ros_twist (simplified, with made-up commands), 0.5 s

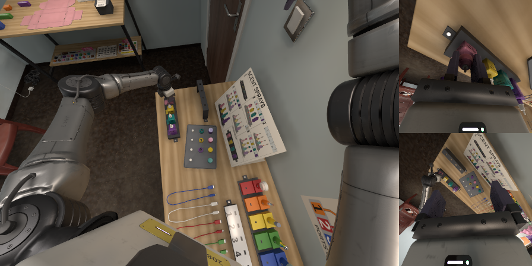R 640 44 591, 22 10 -97, 0 -99 -10, 94. L 589 393 68, 0 0 -100, -45 -89 0, 27. Base. Head 24 69. Camera 211 23 750, 33 15 -93, 40 -91 0

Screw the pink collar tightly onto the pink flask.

right_twist: {linear: {x: 0.000, y: 0.000, z: 0.000}, angular: {x: 0.00, y: 0.00, z: 0.00}}
right_gripper: {position: 0.094}
left_twist: {linear: {x: 0.000, y: 0.000, z: -0.001}, angular: {x: 0.00, y: 0.00, z: -2.00}}
left_gripper: {position: 0.000}
cmd_vel: {linear: {x: 0.000, y: 0.000}, angular: {z: 0.000}}
head: {pan: 0.00, tilt: 0.00}
